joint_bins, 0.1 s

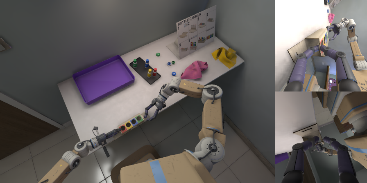R joints 81 57 -99 89 -50 50 -35, 348 -220 39, -22 82 -52, -91 2 42, 12, tips 0 -14 146, 0 14 147. L joints 73 32 -109 93 4 25 -122, 376 -24 46, -4 -97 -24, -6 -24 97, 0, tips 0 4 144, 0 -8 146. Torso joints 421. Base. Camera 164 1 963, 37 -27 -89, -55 -83 2

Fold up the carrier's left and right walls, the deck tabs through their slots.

130 135 131 137 132 121 123 23 128 128 128 128 128 128 128 128 128 128 128 128 128 0 128 128 128 128 128 128 128 128 128 128
